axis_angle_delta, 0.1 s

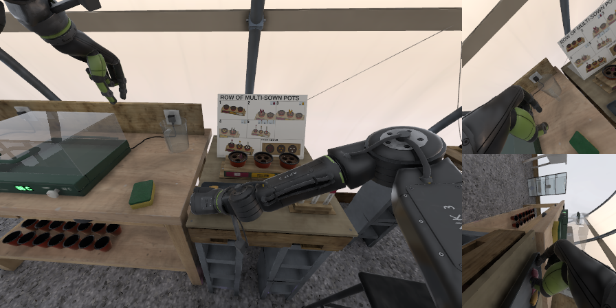R 439 111 19, 70 14 -69, -21 98 -1, 12, tips 15 28 124, 15 65 125, 7 44 74, -10 40 66, -21 40 59. L 508 323 348, 0 0 -100, -100 0 0, 12, tips 15 -28 125, 15 -66 125, 6 -44 74, -10 -40 66, -22 -39 59. Base. Camera 112 5 461, 81 5 -59, 6 -100 0

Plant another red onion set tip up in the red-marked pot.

right position: 0.0 0.0 -0.1; gripper: 0.8; thumb: 0.0 0.5 0.0; index: 0.0 -0.5 0.0; middle: 0.0 0.0 -0.1; ring: 0.0 0.0 0.0; little: 0.0 0.0 -0.1
left position: 0.0 0.0 0.0; gripper: 1.2; thumb: 0.0 0.0 0.0; index: -0.1 -0.1 0.0; middle: 0.0 0.0 0.0; ring: 0.0 0.0 0.0; little: 0.0 0.0 0.0
base: 0.0 0.0 0.0
